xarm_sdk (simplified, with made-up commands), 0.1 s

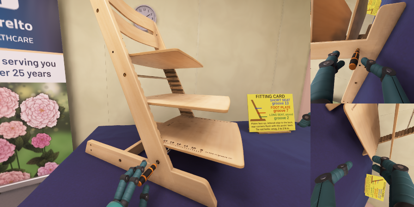R 493 -390 238, 83 25 -50, 47 15 87, 46, tips 0 -32 145, 12 31 147, -12 31 146. L 521 28 74, 88 -47 3, -12 -29 -95, 45, tips 0 6 144, 12 -63 152, -12 -50 146. Base. Head 0 9. Camera 201 0 361, 99 0 -15, 0 -100 0
right.set_servo_cartesian([492.5, -389.7, 238.1, 119.7, 0.5, 107.3])
right.set_gripper_position(310)
right.move_thumb(0.0, -32.1, 145.2)
right.move_index(11.5, 31.0, 146.6)
right.move_middle(-11.5, 31.1, 146.4)
left.set_servo_cartesian([521.2, 28.1, 73.5, -88.1, -18.1, -118.3])
left.set_gripper_position(306)
left.move_thumb(0.0, 5.7, 143.6)
left.move_index(11.5, -63.2, 152.2)
left.move_middle(-11.5, -50.4, 146.4)
base.move(0.0, 0.0, 0.0)
head.move(-0.1, 8.6)

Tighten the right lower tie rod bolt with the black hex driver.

right.set_servo_cartesian([492.5, -389.7, 238.6, 119.7, 0.5, 107.3])
right.move_thumb(0.0, -32.2, 145.2)
right.move_index(11.5, 30.9, 146.7)
right.move_middle(-11.5, 31.3, 146.7)
left.set_servo_cartesian([499.8, 40.0, 73.6, -88.1, -20.4, -118.3])
left.set_gripper_position(337)
left.move_thumb(0.0, 5.6, 144.4)
left.move_index(11.5, -72.7, 147.2)
left.move_middle(-11.5, -50.5, 146.3)
base.move(0.0, -0.1, 0.0)
